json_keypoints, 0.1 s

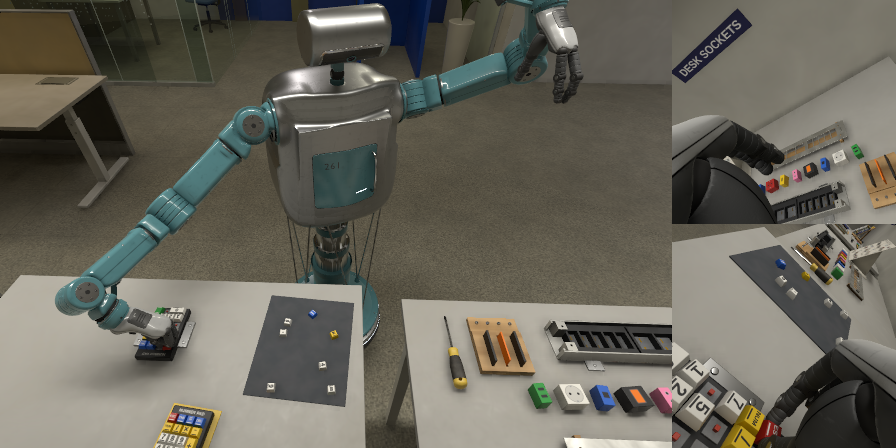R 401 -561 37, 1 0 -100, 43 90 0, 2, tips 15 35 124, 20 59 126, 7 45 63. L 395 322 530, 0 0 -100, -100 0 0, 96, tips 15 12 123, 21 -106 124, 4 -106 125. Base. Camera 939 -332 819, -69 26 -68, 35 94 0
{"right": {"points": [400.2, -560.2, 157.2, 396.2, -570.5, 37.2, 405.6, -550.8, 37.2], "thumb": [14.5, 35.2, 124.2], "index": [19.7, 58.9, 125.7], "middle": [6.6, 45.1, 62.6]}, "left": {"points": [395.1, 322.0, 650.0, 336.9, 321.5, 530.1, 452.9, 321.7, 529.9], "thumb": [15.1, 12.0, 123.1], "index": [21.2, -105.7, 124.2], "middle": [4.1, -106.2, 125.3]}, "base": [0.0, 0.0, 0.000]}

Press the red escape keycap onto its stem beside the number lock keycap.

{"right": {"points": [400.6, -559.5, 139.2, 395.9, -568.9, 19.3, 404.4, -550.8, 19.2], "thumb": [17.5, 56.2, 116.2], "index": [19.6, 38.5, 117.7], "middle": [6.6, 45.1, 63.4]}, "left": {"points": [397.0, 319.9, 649.9, 338.6, 319.6, 530.0, 454.6, 319.8, 529.7]}, "base": [0.0, 0.1, 0.000]}
